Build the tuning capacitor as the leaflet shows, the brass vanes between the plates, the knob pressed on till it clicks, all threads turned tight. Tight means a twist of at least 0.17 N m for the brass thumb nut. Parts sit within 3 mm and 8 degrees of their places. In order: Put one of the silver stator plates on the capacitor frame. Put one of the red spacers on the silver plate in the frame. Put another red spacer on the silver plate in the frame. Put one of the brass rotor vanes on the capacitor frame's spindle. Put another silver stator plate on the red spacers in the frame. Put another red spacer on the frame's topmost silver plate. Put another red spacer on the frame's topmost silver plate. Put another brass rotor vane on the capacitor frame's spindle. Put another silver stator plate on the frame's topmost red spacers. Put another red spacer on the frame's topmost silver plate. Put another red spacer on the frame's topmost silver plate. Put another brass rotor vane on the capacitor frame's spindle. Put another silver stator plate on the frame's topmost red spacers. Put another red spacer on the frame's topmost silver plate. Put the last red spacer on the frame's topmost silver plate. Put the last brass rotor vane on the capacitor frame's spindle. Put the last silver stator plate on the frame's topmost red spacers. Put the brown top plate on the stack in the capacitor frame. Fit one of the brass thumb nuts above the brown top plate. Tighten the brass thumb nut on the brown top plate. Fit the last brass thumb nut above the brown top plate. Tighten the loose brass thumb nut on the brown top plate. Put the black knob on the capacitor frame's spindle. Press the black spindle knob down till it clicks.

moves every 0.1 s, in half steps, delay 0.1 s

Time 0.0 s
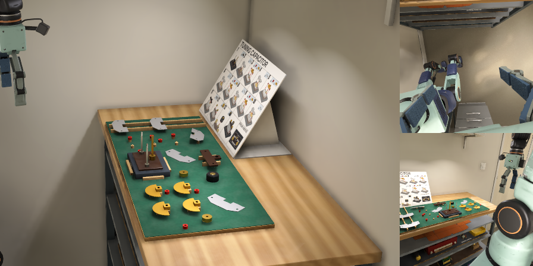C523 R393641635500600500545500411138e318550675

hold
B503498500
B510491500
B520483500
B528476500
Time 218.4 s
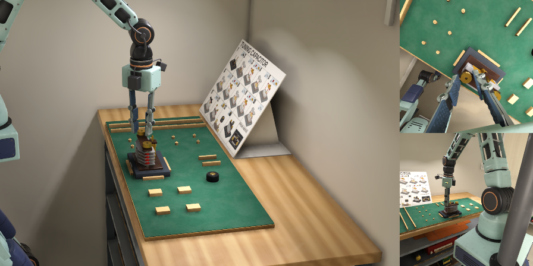C523 R468684697501600500597499475033e401559682

R500500500500394500500
R500500500500394500500
R500500500500394500500
R500500500500394500500
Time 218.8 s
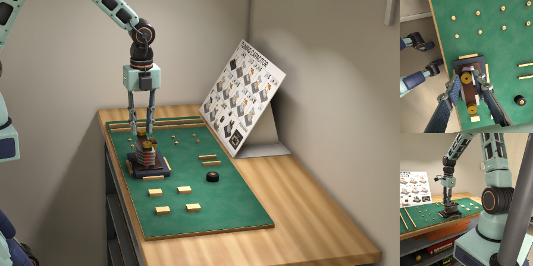C523 R468684697500600500586500551033e402559678

R500500500500394500500
R500500500500396500500
R500500500500394500500
R500500500500418500500
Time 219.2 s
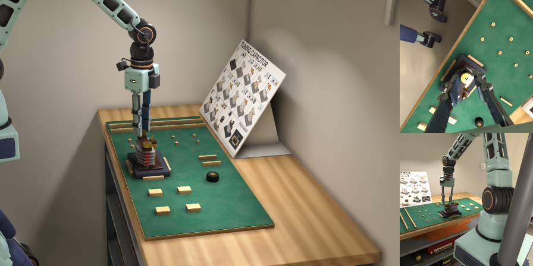C523 R468684697500600500524500597033e403560673

R500500500502460501500
hold
R500500500500500500500
R500500500500500500485
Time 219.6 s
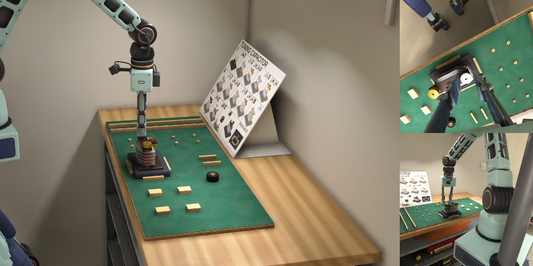C523 R468684697500600500496500600033e403560672

hold
hold
hold
hold
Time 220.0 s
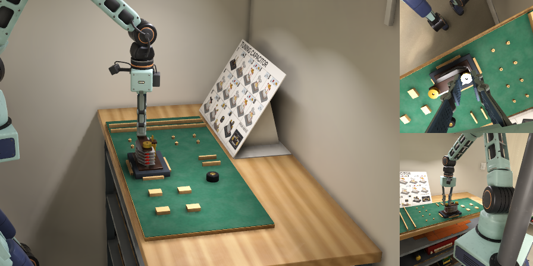C523 R468684697500600500496500600023e403560672

hold
R500500500500524500494
R500500500500566500500
R500500500498596499500
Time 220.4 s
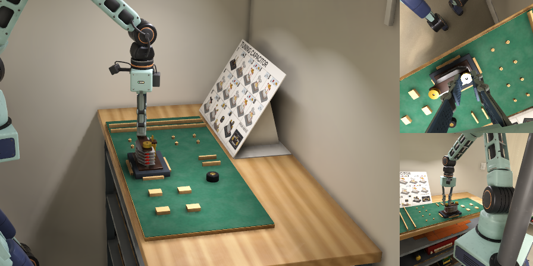C523 R468684697500600501510499599023e403560673

R500500500498604499500
R500500500500606500500
R500500500500606500500
R500500500500606500500
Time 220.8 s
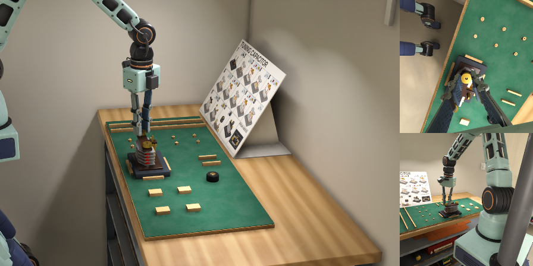C523 R468684697500600501577499564023e402559678

R500500500500606500500
R500500500499606502500
R501500498499606502500
R501500498498606499500
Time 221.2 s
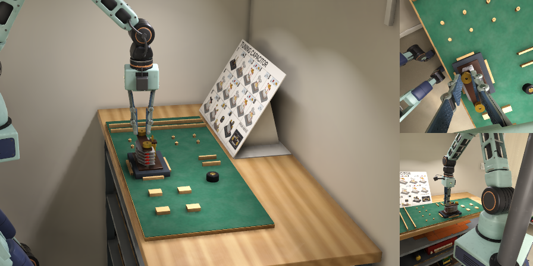C523 R468684697501600500600500491023e401559682

R499500498498606499500
R499500498500590500500
R499500498500564500500
R498500499500542500500
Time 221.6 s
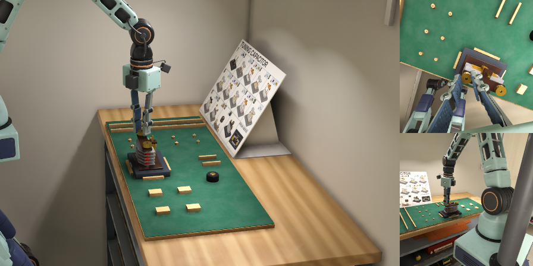C523 R468684697501600500570499429023e400559686

R498500499500536500500
R498500499499534502500
R498500499499534502500
R499500498500550500500
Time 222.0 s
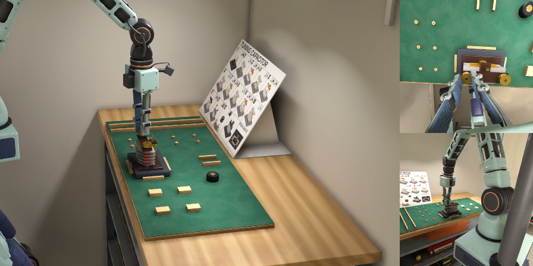C523 R468684697501600500548499412023e400559687

R499500498500578500500
R498500499498598499500
R498500499498604501500
R498500499500604500500e496504530
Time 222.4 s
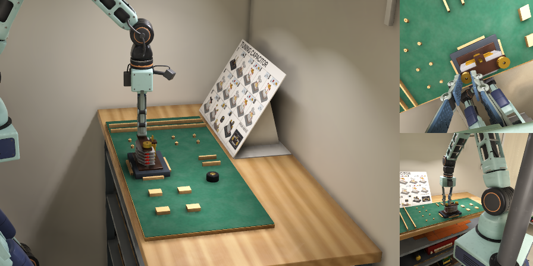C523 R468684697501600499489499401023e399559691

R498500499500604500500
R498498499498606499500
R498498499500608500500
R498498499500606500500
